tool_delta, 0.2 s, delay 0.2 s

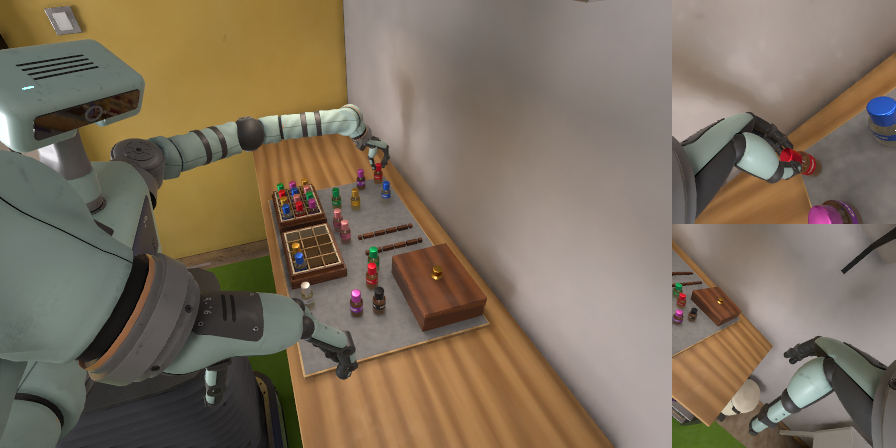R -63 265 138, 0 100 0, 96 0 27, 81, tips 13 -10 103, 18 89 104, 3 90 105. L 98 607 1018, 0 100 0, -91 0 -42, 16, tips 13 -25 105, 17 -54 105, 4 -53 105. Base. Camera 685, -4 64 77, 100 7 0

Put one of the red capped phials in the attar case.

R500500500 L504507465500500502485t500496499i500501500m500501499 B500500500
